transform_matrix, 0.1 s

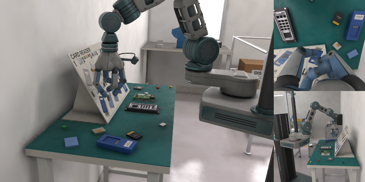R 461 331 123, 0 -1 -100, 48 88 0, 21, tips 0 -20 157, -10 0 139, 0 20 157, 23 0 98. Base. Camera -94 1029 429, 50 -81 -32, -84 -54 3
matrix: -0.876 0.482 0.004 0.461 0.482 0.876 -0.008 0.331 -0.007 -0.005 -1.000 0.123; gripper: 0.021; thumb: 0.000 -0.020 0.157; index: -0.010 0.000 0.139; middle: 0.000 0.020 0.157; ring: 0.023 0.000 0.098
base: 0.000 0.000 0.000

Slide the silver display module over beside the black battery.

matrix: -0.886 0.464 0.008 0.447 0.464 0.886 -0.001 0.385 -0.007 0.003 -1.000 0.115; index: -0.011 0.000 0.138; middle: 0.000 0.019 0.157; ring: 0.023 0.000 0.099
